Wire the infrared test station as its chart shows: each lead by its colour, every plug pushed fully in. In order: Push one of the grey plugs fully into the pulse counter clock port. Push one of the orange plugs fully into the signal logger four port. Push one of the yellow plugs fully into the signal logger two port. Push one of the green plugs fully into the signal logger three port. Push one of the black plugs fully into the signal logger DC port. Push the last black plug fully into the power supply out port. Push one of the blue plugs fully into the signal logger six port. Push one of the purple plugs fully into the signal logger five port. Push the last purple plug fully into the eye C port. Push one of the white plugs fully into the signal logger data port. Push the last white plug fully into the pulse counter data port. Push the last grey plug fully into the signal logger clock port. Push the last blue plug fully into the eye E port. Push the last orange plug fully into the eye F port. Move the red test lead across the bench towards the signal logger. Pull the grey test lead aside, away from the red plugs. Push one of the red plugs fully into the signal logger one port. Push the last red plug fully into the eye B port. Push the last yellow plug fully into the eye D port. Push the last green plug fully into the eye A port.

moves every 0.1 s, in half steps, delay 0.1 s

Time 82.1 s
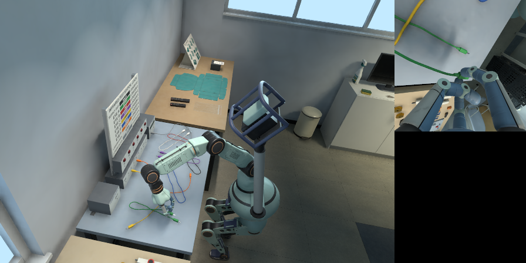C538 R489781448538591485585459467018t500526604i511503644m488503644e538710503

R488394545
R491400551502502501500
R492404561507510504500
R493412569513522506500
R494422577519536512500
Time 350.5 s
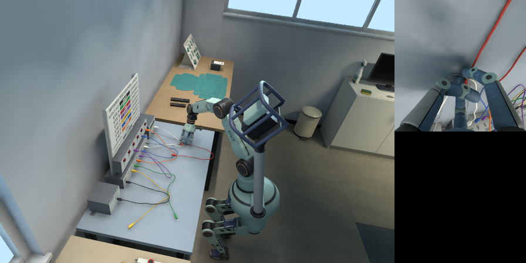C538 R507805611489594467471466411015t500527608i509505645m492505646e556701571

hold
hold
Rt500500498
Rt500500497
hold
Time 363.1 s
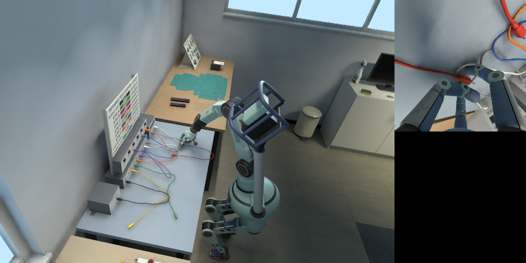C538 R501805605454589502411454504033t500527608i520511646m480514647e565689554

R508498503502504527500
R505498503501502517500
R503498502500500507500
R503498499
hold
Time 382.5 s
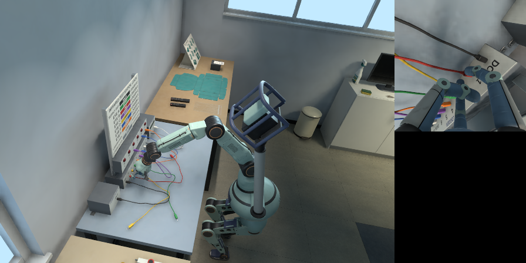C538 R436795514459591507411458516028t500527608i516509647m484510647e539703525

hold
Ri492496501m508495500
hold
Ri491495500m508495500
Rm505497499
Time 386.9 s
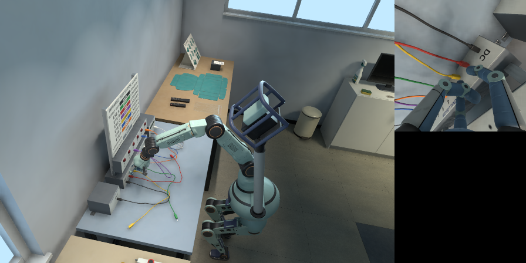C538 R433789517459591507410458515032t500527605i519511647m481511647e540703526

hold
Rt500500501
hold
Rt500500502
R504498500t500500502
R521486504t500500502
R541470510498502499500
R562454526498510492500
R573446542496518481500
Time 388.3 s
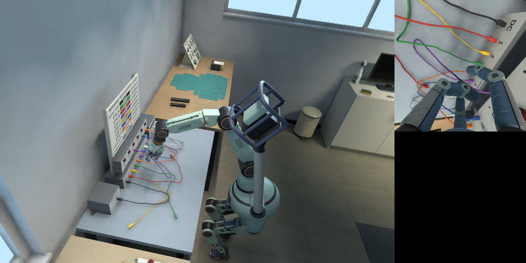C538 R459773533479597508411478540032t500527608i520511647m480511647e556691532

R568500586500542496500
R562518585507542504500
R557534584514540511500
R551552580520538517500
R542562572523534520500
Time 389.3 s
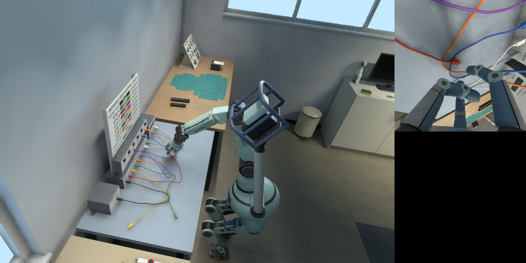C538 R484792570477590536453457577032t500527608i520511647m480511647e568685536

R499508502
hold
hold
hold
R503498499491496492500
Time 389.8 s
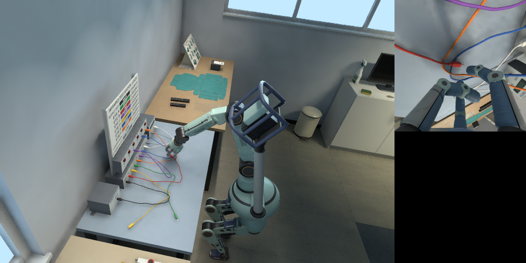C538 R484794571477590537453457577032t500527608i520511647m480511647e567685537

R504502498481492485500
R502522497476492485500
R500542496479494489500
R499544497487496491500
R500532500
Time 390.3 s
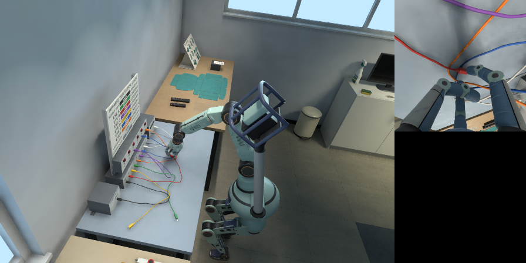C538 R485799570485597521445474579032t500527608i520511647m480511647e562688539

R502522501
R503518499
R500512500
R500508500
R500508500
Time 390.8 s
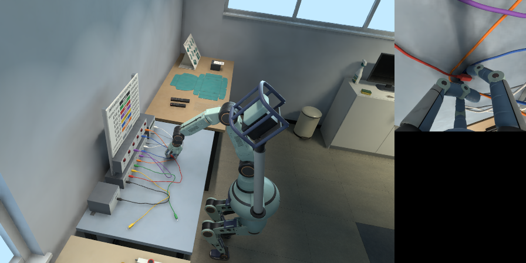C538 R485805570486597520444476579033t500527608i520511646m480512647e559689540

hold
hold
R500502500
R502498501500502500500
hold
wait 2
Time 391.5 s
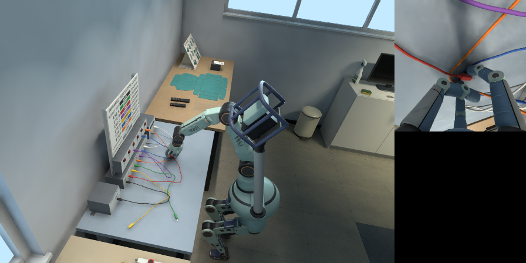C538 R485804570486597520445476580033t500527608i520512647m480512647e559689540

hold
Ri493496500m507496500
Ri489494497m511494497
Ri489494496m511494496
Ri488493495m512493495
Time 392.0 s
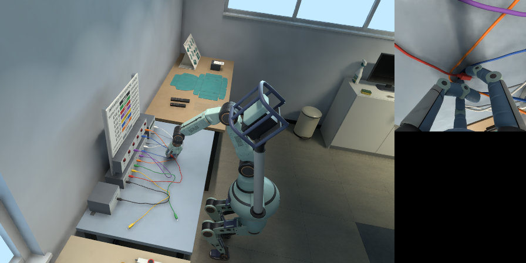C538 R485804570486597520445476580024t500527608i515509646m486508646e559689540

Ri489493494m511494494
Ri488494494m512494494
Ri488496494m512497494
Ri488498495
Ri488499495m511500495
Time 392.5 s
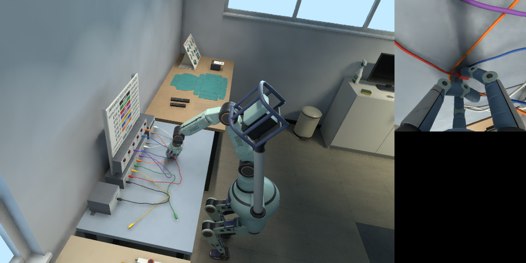C538 R485804570486597520445476580018t500527608i512503644m489502644e559689540

Rt500500497
hold
R500500500
R501496498
R503474495
R506450487497498501500
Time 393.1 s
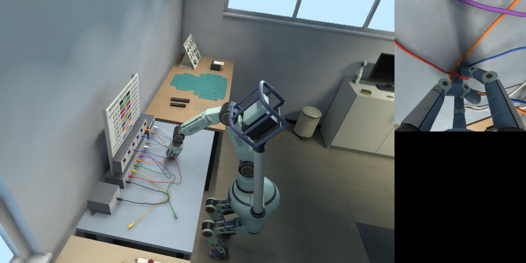C538 R486803570486597520445476580018t500527605i512503644m489502644e560689540

R507430474496492502500
R509424468495488504500
R507448478496492502500
R503482492
hold
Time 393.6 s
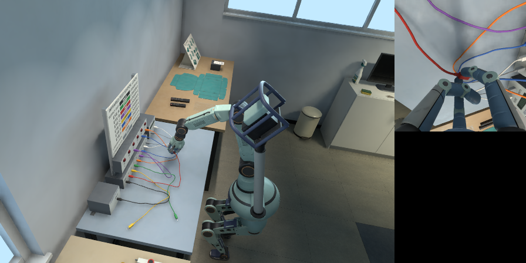C538 R488788564483597516441477577018t500527605i512503644m489503644e571684537

hold
hold
R500476471496492502500
R498452440492482505500
R501442417490476508500
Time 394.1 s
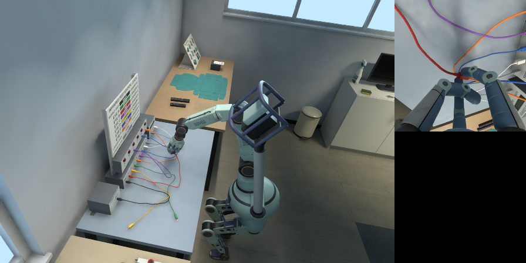C538 R487784559481597513437478575018t500527605i512503644m489503644e573683536

R496444402488470511500
R487448394486466515500
R476454397485464516500
R453460406486464517500
R429466421488466519500
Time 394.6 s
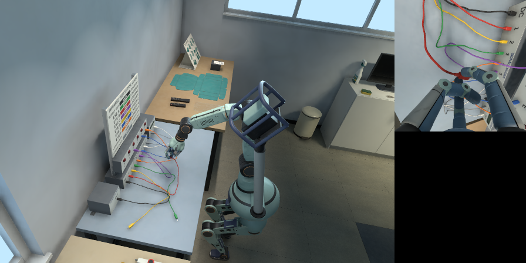C538 R483770532468595496421476556018t500527605i512503644m489503644e584680534

R407478445488468519500
R391486463490468520500
R383496482491472521500
R379502492493478519500
R391508499495484516500
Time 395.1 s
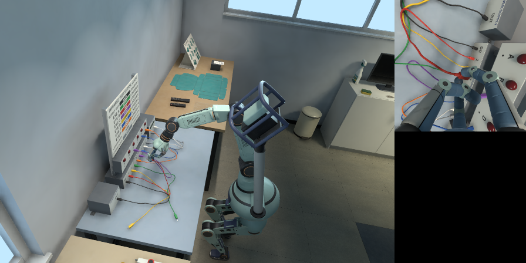C538 R458765520457588479413466535018t500527605i512503644m489503644e568685534

R405512503497488512500
R433514504
R459514505
R481508504
R491506503
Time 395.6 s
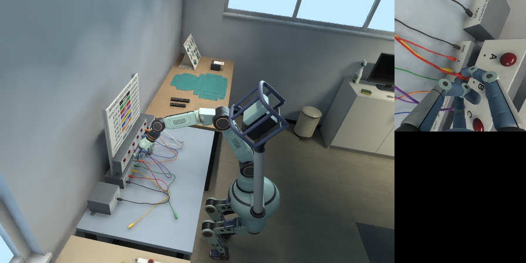C538 R436768520453584472413461528018t500527605i512503644m489503644e550694535

hold
hold
R499500502
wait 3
R500500504t500500502
R499498509t500500503
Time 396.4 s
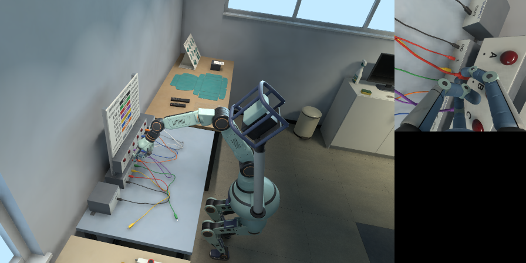C538 R436768521453584473413460529018t500527605i512503644m489503644e549695535

R500498512499500497500t500500502
R498498511t500500499
R496500507499498497500t500500497
R493500503
R492500502500500500500
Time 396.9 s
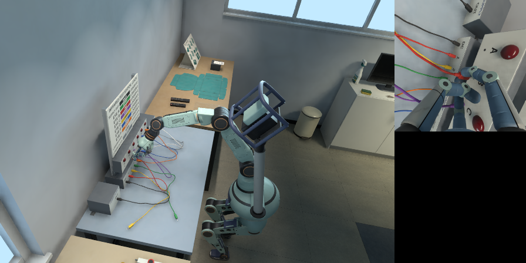C538 R435768523454584472412462528018t500527606i512503644m489503644e548696536

R492500502497500501500
R491500503483500504500
R491502506468500506500
R492504509462500507500
R490502508470500507500
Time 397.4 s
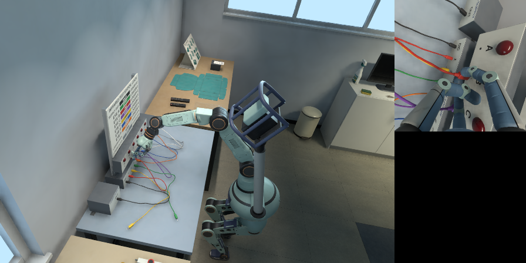C538 R433768524453579462413464533018t500527604i512502644m489502644e546698538

R492500502502500501500
R492500495535500494500
R492498490551500490500
R493496493548500493500
R493498500510502499500
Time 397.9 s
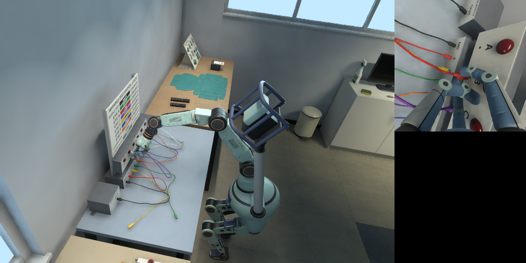C538 R432768524455584470412463528017t500527604i511501644m489501643e545698537

R494502506470502507500
R495504511452500507500
R495502508457500508500
R492502502492500502500
R492500497525500497500
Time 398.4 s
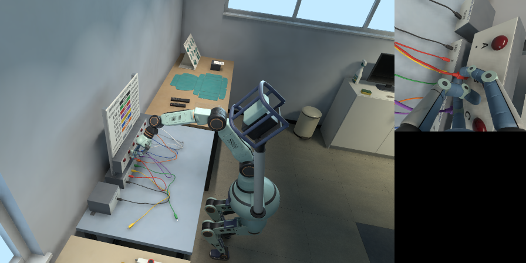C538 R431768524452577458413465534017t500527604i512500644m489500643e544699540

R497498493534500496500
R502498497527502496500
R501500498516502498500
hold
hold
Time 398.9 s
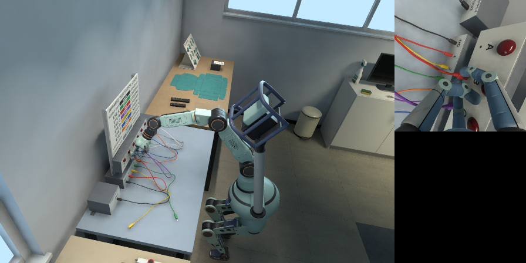C538 R431768524454584472412462529017t500527604i511501644m489501643e545698536

Ri506504499m494504499
Rt500500501i507504499m493504499
Rt500500502i507504499m493504499
R500500500t500500502i508505499m492505499
Rt500500502i503505502m496505502
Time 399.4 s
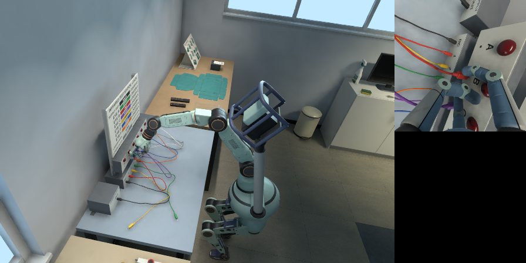C538 R431768524454584472412461528025t500527605i517504643m483504642e545698536

Ri500504503m500504503
Rt500500499i496502503m504502503
Rt500499498i497501503m504501503
hold
Ri499500501
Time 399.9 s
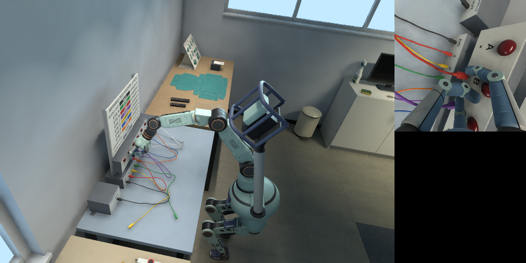C538 R431768524454584472412461528029t500527606i518509646m482509645e545698536

Ri499500500
hold
R504498500t500501501
R523492498500502500500t500501502
R539484499499504497500
R532488499t500500502
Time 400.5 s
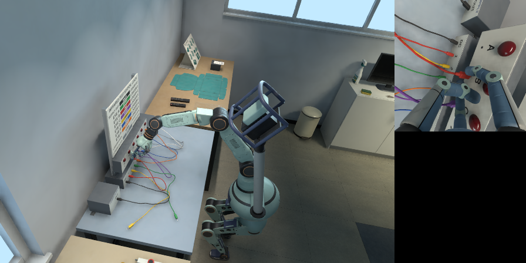C538 R435767524454584473412462529028t500527606i517509647m483509647e547697536

hold
R500500500
hold
hold
hold
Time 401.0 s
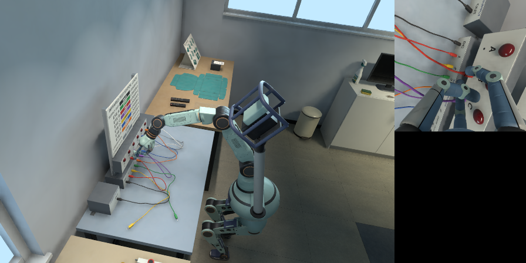C538 R437766524454585473412463530028t500527608i517509647m483509647e550694536

Ri492496501m508496501
hold
Ri492495500m508496500
Ri494497499m506497499
hold
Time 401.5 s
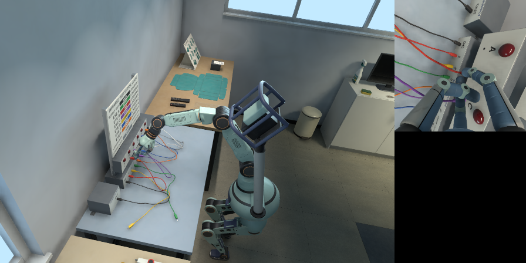C538 R437766524455585473412463530017t500527608i510505648m491506648e550694536

Ri498499499
hold
Rt500500499
Rt500500498
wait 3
R497506498t500500501
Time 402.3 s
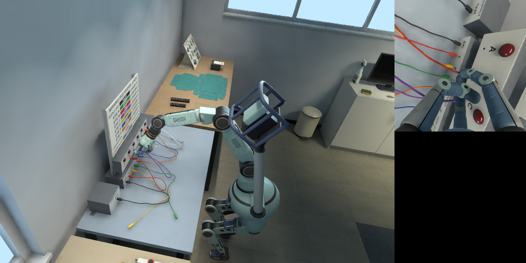C538 R437766524455585473412463530013t500527606i507504647m493504647e550694536

R495510497t500500502
R491508499
R490502501t500500498
R489500502t500500497
R486498503i499502500
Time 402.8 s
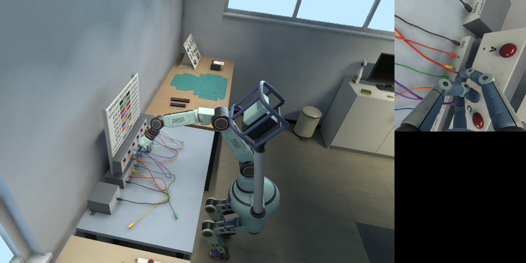C538 R436767524455585473412463530012t500527607i507502646m493502647e549695536

R483498504i498505501m501505500
R483498504i498509502m502510500
R483502504t500500501i498515503m502515502
R484504502i500516504m500516503
Rt500500502i502518504m499517504
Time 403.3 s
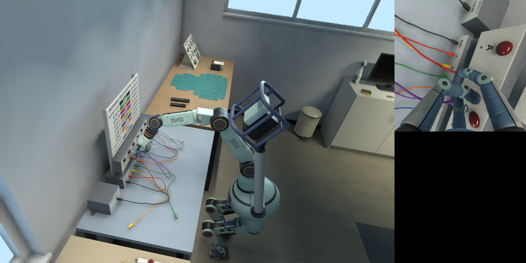C538 R434766524455585473412463530012t500527605i507500646m492501645e547697536

Rt500500502i500505501m501504502
Ri500508501m502507502
Rt500500498i500511501m502510503
R493504500i499516502m503515504
R507504497i500517503m501516504
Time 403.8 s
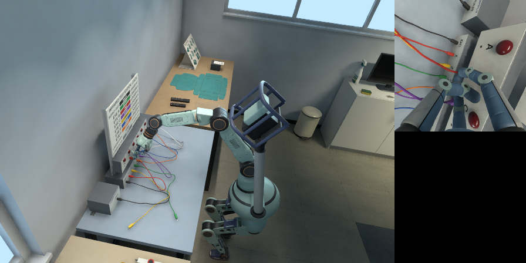C538 R434766524455585473412463530012t500527606i508500645m493500646e546697536

R518498497i500517503m499517504
R509478515
R494460534t500500501i498493499m499494497
R493470529
Rt500500502i499489498m500490497
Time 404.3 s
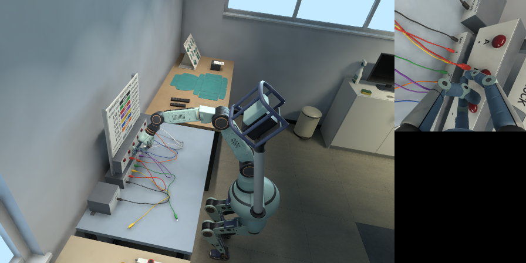C538 R435761528454585473412463530019t500527605i508511648m493510648e549695537

Rt500500502
Rm501500500
Ri507505500m493505500
Rt500500498
Rt500500497i507505499m493505499
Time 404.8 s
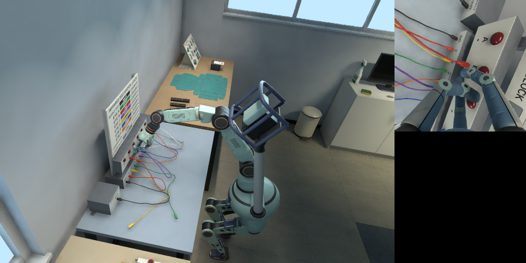C538 R435761529455585473412463530017t500527607i510505647m490505646e549695537

Ri509505500m492505500
hold
hold
Rt500500501
hold
Rt500500502
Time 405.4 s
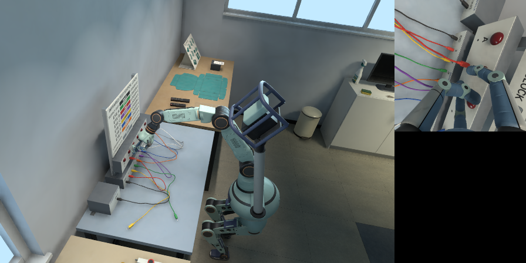C538 R436761529455585473412463530032t500527606i520511647m481511646e549695537

Rt500500502
Rt500500502
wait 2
R516496482502496501500
R534494458506488502500
R539502425512474503500
R529516402514464504500
R516526389516462505500
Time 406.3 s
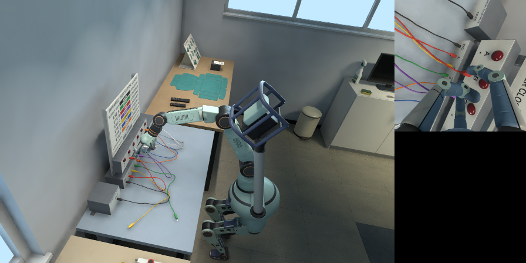C538 R441760520456585473410460519032t500527608i520511647m481511646e554692535

R510530388514462504500
R509534387514462504500
R505536389513462506500
R501538387513462506500
R499538387511462505500
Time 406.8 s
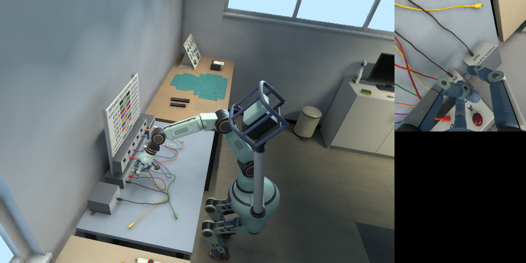C538 R444769489462588470412456481032t500527608i520511647m481511646e550694526

R498540389510462506500
R498544392510460506500
R497548394510462506500
R496552395507462507500
R495554411507466507500
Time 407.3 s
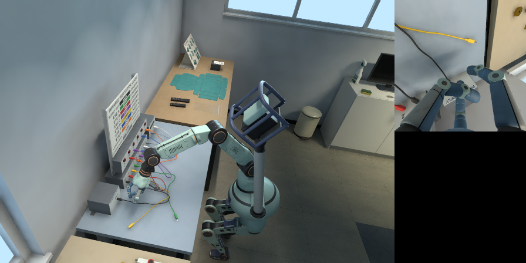C538 R444781459469590468428456446032t500527607i520511647m481511646e540705513

R497552431506470506500
R499542457502482504500
R500532478501492503500
R500518493
hold
